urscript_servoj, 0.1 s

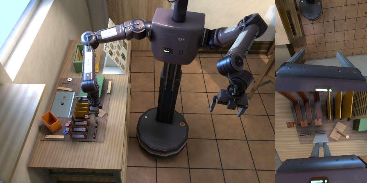R joints 68 69 -91 88 -67 -9 6, 443 -424 994, 1 -3 -100, -98 -20 0, 13. L joints 146 23 -146 74 -84 54 118, 544 285 1406, 0 0 -100, 0 100 0, 110. Torso joints 938. Base. Camera 1205 45 2266, -61 -15 -77, -24 97 -1
servoj([1.1795, 1.2083, -1.5950, 1.5372, -1.1696, -0.1569, 0.0994]) # right
rq_move(224) # right
servoj([2.5441, 0.4038, -2.5447, 1.2871, -1.4680, 0.9411, 2.0510]) # left
rq_move(0) # left
set_torso([0.938])
set_base([0.000, 0.000, 0.0000])

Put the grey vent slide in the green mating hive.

servoj([1.2299, 1.3268, -1.5494, 1.6747, -1.2690, -0.1440, 0.1240]) # right
rq_move(231) # right
servoj([2.5458, 0.4051, -2.5434, 1.2900, -1.4682, 0.9399, 2.0526]) # left
set_base([0.000, 0.000, 0.0004])
